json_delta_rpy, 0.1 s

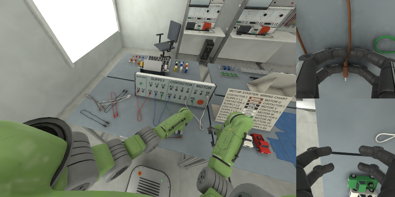R 426 -351 972, 0 0 -100, 99 11 0, 46, tips 18 -31 131, 18 31 131, -18 31 131, -18 -31 131. L 487 -133 847, 0 0 -100, 99 13 0, 1, tips 18 13 128, 18 -4 127, -18 -11 130, -18 12 131. Base. Head 14 50. Camera 108 17 1657, 62 16 -77, 25 -97 0

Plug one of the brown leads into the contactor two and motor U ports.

{"left": {"position": {"x": 0.1, "y": -0.6, "z": 8.4}, "grip": 0.00, "thumb": {"thumb_x": 0.0, "thumb_y": -1.5, "thumb_z": -0.2}, "index": {"index_x": 0.0, "index_y": 1.9, "index_z": 0.0}, "middle": {"middle_x": 0.0, "middle_y": 1.6, "middle_z": 0.2}}}
